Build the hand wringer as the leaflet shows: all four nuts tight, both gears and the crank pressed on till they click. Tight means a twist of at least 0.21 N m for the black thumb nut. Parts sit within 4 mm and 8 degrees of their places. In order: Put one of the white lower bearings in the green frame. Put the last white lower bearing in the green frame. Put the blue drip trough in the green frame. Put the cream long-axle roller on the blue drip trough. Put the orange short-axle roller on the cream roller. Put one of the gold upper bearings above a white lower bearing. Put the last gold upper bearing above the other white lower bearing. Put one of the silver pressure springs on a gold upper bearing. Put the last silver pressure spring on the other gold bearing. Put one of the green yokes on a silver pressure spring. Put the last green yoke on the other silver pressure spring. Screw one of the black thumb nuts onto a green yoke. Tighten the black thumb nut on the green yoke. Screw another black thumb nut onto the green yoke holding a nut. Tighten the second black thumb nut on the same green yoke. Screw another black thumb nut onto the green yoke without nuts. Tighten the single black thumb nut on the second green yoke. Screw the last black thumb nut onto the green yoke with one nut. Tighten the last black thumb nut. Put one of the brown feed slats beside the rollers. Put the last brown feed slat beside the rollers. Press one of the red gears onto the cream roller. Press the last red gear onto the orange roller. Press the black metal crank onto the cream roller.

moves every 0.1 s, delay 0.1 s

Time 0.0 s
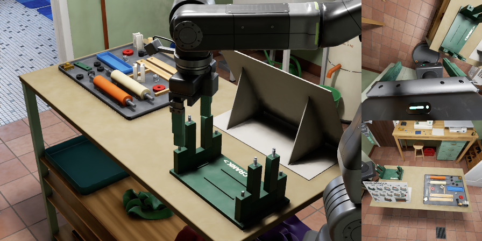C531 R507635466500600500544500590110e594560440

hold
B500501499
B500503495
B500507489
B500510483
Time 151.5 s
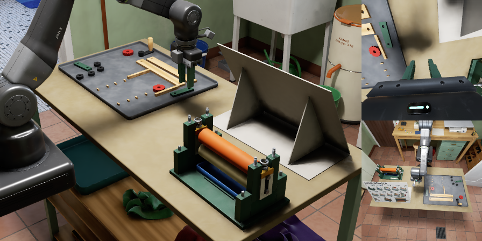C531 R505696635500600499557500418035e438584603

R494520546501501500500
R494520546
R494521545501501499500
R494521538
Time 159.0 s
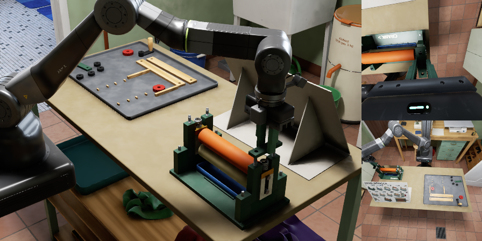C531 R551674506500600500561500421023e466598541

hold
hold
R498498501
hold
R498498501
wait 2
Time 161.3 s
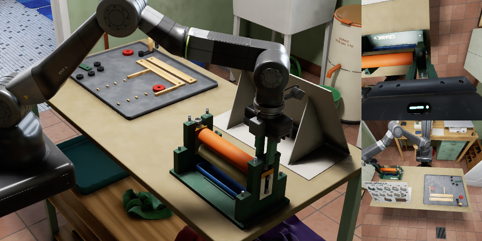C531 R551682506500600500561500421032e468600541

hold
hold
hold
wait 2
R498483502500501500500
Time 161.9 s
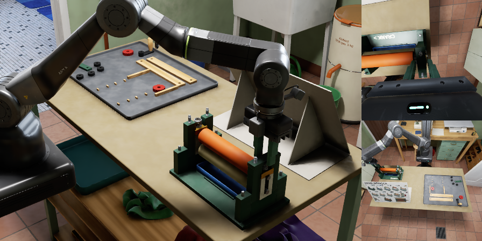C531 R551682506500600500561500421031e468600541

R495468506500503500500
R485464518500505500500
R476470532500507500500
R470480541500508500500
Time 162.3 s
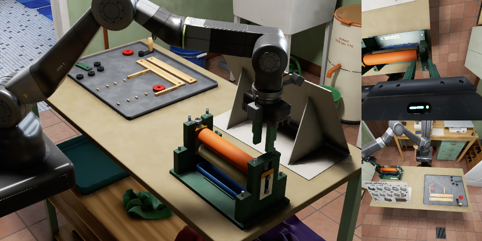C531 R547670511500600500556500417031e460591546

R467491545500509500500
R466500546500509500500
R466503546500508500500
R466506545501508500500
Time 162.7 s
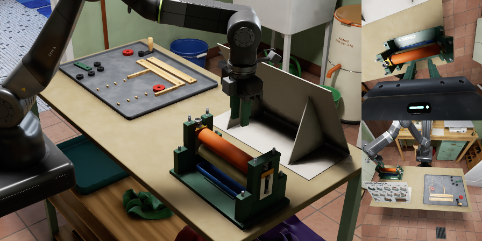C531 R534668531501600499545499411031e447579555

R466507545501509501500
R466508545500509501500
R467509545500508500503
R467509545500508500500
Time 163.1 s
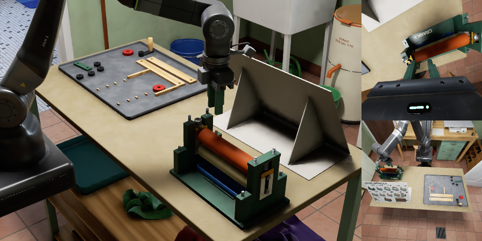C531 R519672554500600499531499405031e436572563

R466509545501508500500
R466509546501508500500
R466508545500509500504
R467509545500509500500
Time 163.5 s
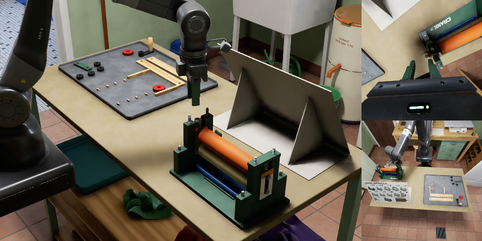C531 R507676571500600500521499402035e426568570

R467509545501508500500
R467509545501508501500
R467509545501508501500
R467509545500508500500
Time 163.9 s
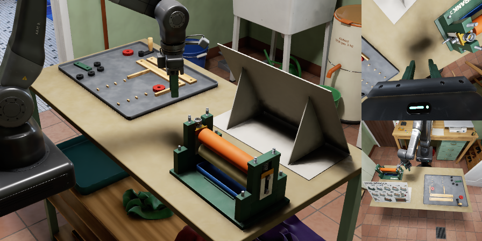C531 R493680591500600500508500400035e419566576

R467509545500509500500
R467509545501509500500
R467509544501508500503
R467509544501508500500
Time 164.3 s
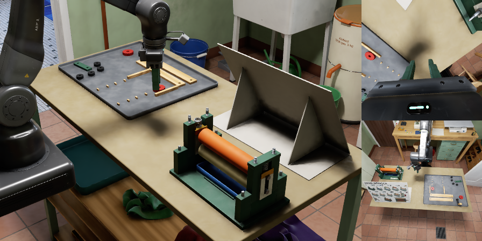C531 R479684612500600499494499400035e414566583

R468510545501508500500
R468510545501508501500
R467509545501509501500
R468509545501509500500
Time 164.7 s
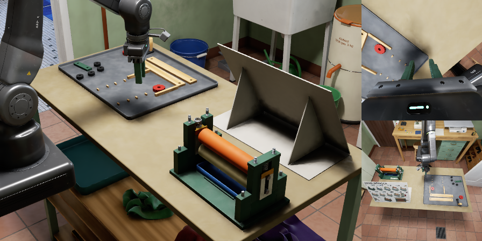C531 R465689631500600499482499402038e411568592

R468509545501508500500
R468510545500508500500
R468509545500508500500
R468509545501508501500
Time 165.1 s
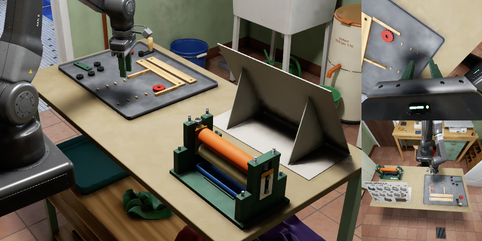C531 R452693652501600499469499405038e407571603

R468509545501509501500
R468510545501509500500
R468510545501508500503
R468509544501508500500
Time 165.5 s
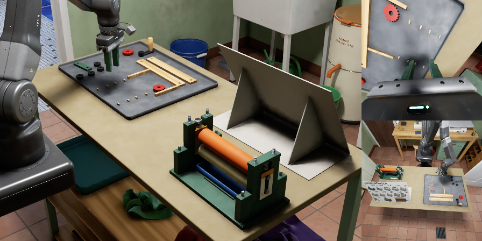C531 R438697672501600499457500410038e402577615

R468509544501508500500
R468509544501508501500
R468509544501509501500
R468510544500509500500
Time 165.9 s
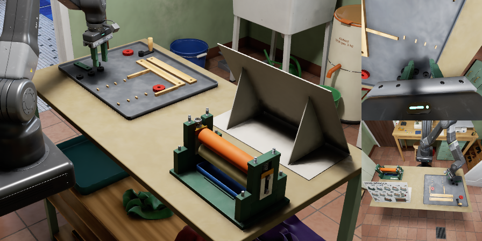C531 R425702692500600500446500416041e396585628

R468511544500508500500
R468512543501508500500
R469512542501508500500
R473513537501507500500
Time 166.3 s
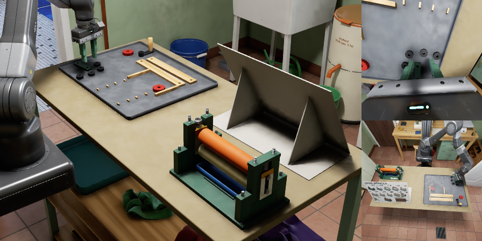C531 R411707712500600499436500424041e389597641

R479514529501506501500
R487513516501504501500
R495511506
hold
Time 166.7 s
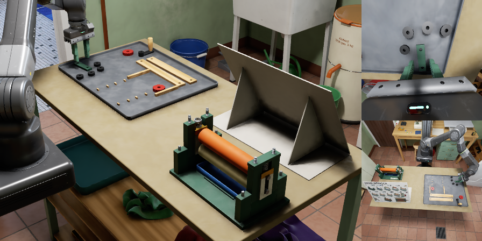C531 R403713723500600499430499429041e386605647

hold
R500499498
hold
hold
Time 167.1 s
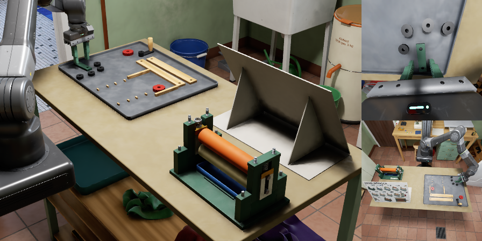C531 R403714723500600500430500429041e386605647

hold
R501499498
R501499497
hold
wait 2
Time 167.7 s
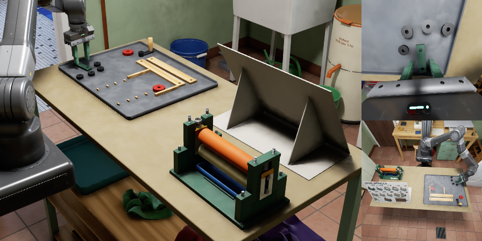C531 R404714723500600500430500429041e387605647

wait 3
R501508499
R501517498
R500516498
R500508499
R500502499
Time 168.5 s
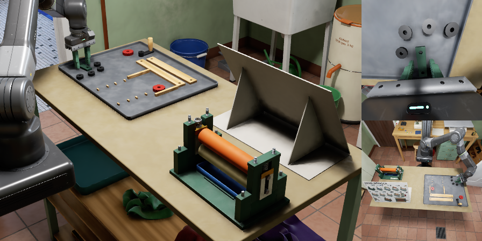C531 R404720723500600500430500429041e387608649

hold
hold
R500499499500500500460
hold
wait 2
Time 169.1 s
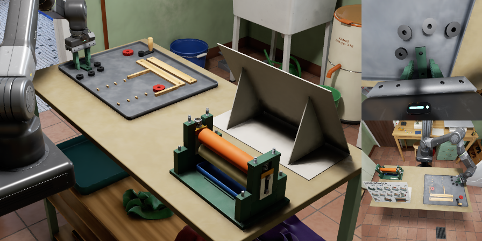C531 R404721723500600500430500429041e387608649

hold
hold
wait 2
R504487493500498500500
R509475485500495500500
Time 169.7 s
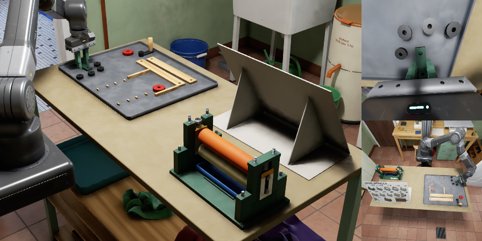C531 R404720722500600500430499428023e387607648

R518472472501493500500
R525477461500491500500
R529481456500489500500
R530483456500489500500
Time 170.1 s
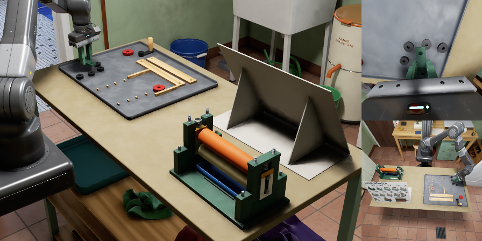C531 R413710709500600500439500420023e392593637

R530485455499489499500
R529486455499489499500
R529486455500489500500
R530486455500489500500
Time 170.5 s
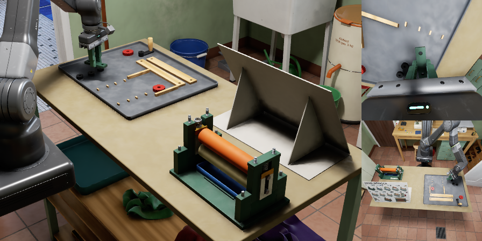C531 R425704690500600500454500411023e398582624

R531487455499490500500
R530487455499490500500
R530487454500489500500
R530487454500489500500
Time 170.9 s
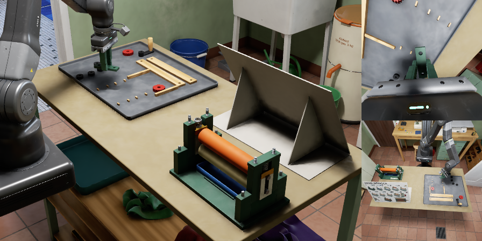C531 R438699670500600500469500405023e404575612

R530487455499489499500
R530487455499489499500
R530487455500489500500
R530487455500490500500
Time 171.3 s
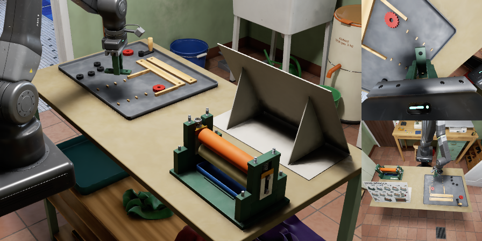C531 R451693651500600500485500401023e407570599

R531487455499490499500
R530487455499489499500
R530487455500489500500
R530487455500489500500
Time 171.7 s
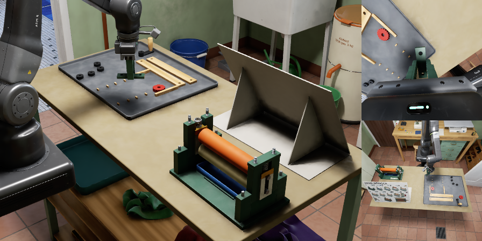C531 R464688631500600500502500400023e410566588

R531488456499489500500
R531487456499490499500
R531487455499490499500
R530487455499489500500
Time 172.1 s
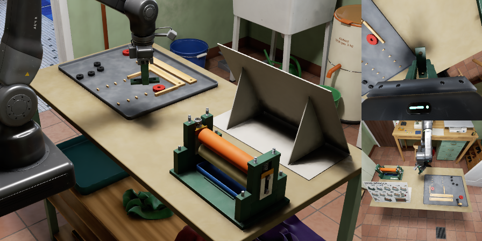C531 R477683611500600500518500402023e413565580

R530487456499489500500
R531487456500489499500
R531487456500489499500
R531488456499490500500
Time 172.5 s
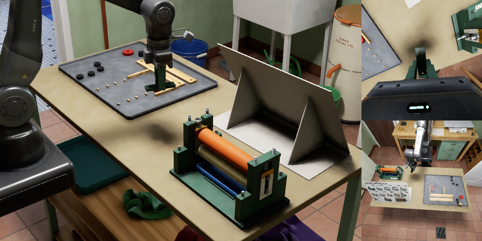C531 R489678592500600501534501406023e417565573

R531488456499490500500
R531488455499489500500
R531489455499489499500
R530491456500490499500
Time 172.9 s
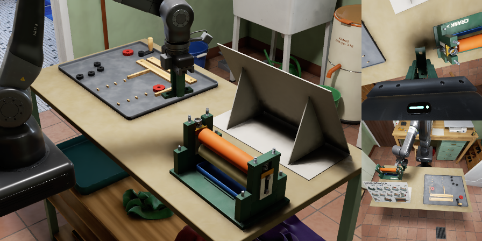C531 R502673572500600500549500413023e424567568

R526495461500491500500
R521499468499492500500
R513504482499495499500
R504507494
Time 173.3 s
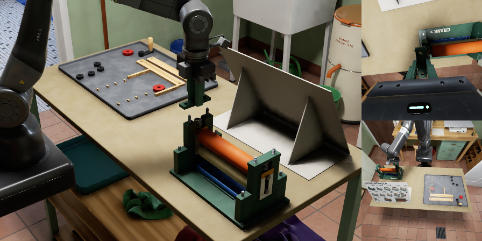C531 R513672556500600500560500420023e432570564

R499505499
R498501500500500500500
hold
hold
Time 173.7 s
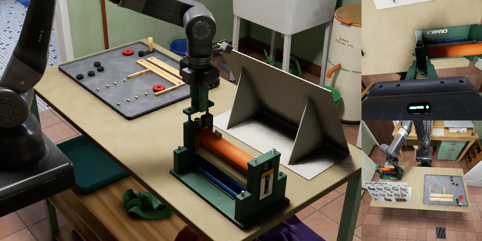C531 R513674555500600500560500420023e433570564

hold
hold
R498499502
hold
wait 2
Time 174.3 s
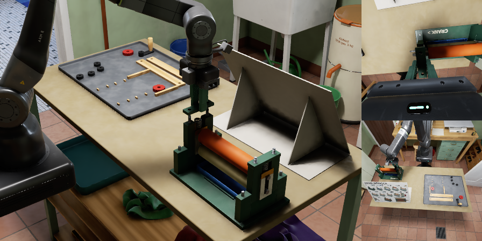C531 R513674556500600500560500420023e432570564

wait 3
R498502501
R498505501
R498507500
R499507500
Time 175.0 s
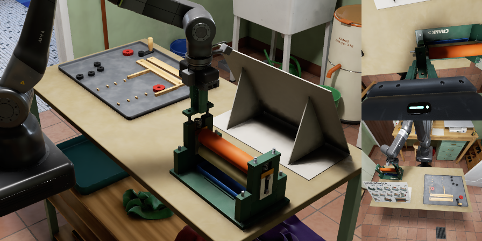C531 R513676556500600500560500420023e433571564

R499510500
R498512500
R498510500
R499506500
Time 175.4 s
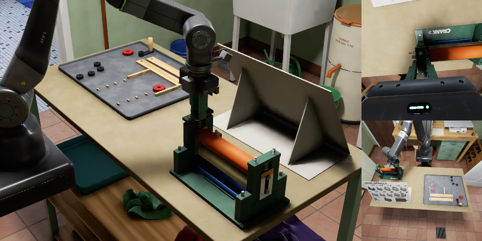C531 R513681556500600500560500420023e436572564

hold
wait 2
R498500501500500500510
R498500501500500500508
hold
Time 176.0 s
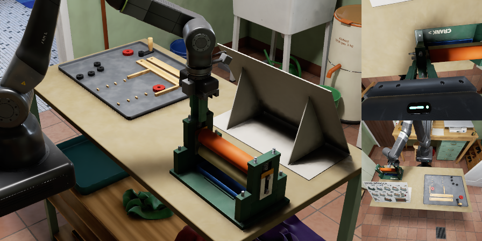C531 R513682556500600500560500420023e436572564

R499499500
hold
hold
hold
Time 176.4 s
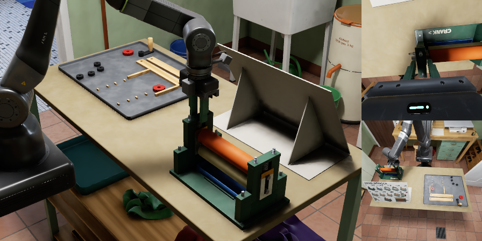C531 R513682556500600500560500420031e436572564

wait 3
R496485503
R492472509
R480474523500499499500
R469486536
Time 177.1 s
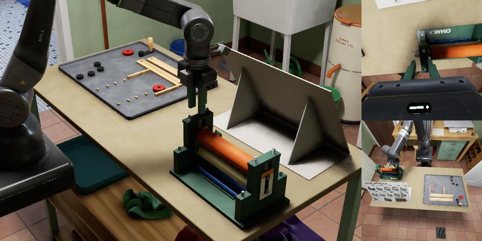C531 R509674560500600500561500421031e429569565

R464497543500499500500
R464503544500499501503
R465507543500499501500
R465509543501499500504
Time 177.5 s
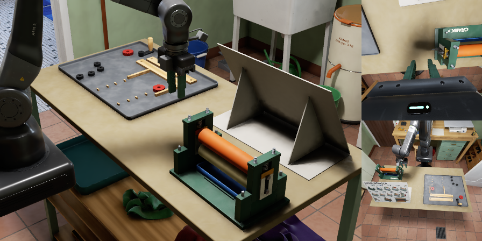C531 R495675580500600499562499421031e418565570

R465510543501499500500
R464511543500499500505
R465512543500498500500
R465512543
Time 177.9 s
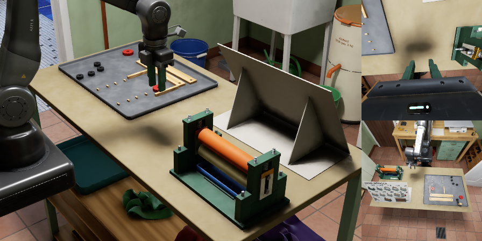C531 R480680599501600499563499423036e411564575

R465511542501499501500
R466511542
R466512543501499500500
R465512543501498500503
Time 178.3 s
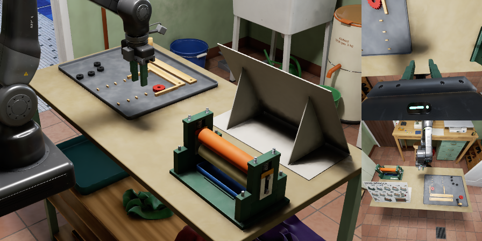C531 R466685618501600499564499424036e407564582

R465512543
R466512543501499501504
R466512543
R466512543501499500500
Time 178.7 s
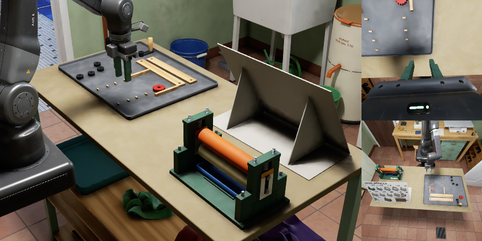C531 R451690637500600499566499425040e404566591

R466512543
R466512543500499501500
R466511543501498501500
R466512543501499500503
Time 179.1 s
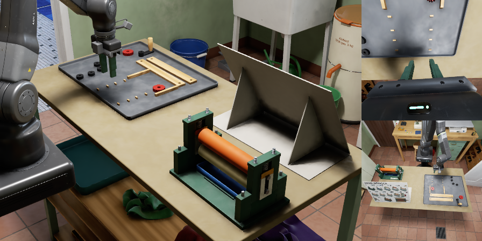C531 R437695656500600499567499426040e401570603

R466512543501499500500
R466512543501499501505
R466513543501499501500
R466513542
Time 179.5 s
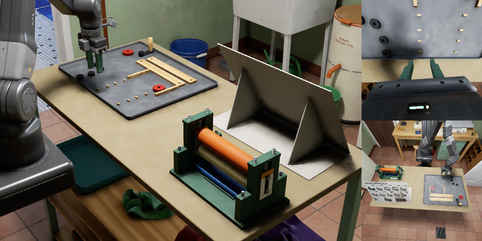C531 R422701675500600500568500427045e395576616

R467514542500499500500
R468515541500498500500
R471516536
R477515528
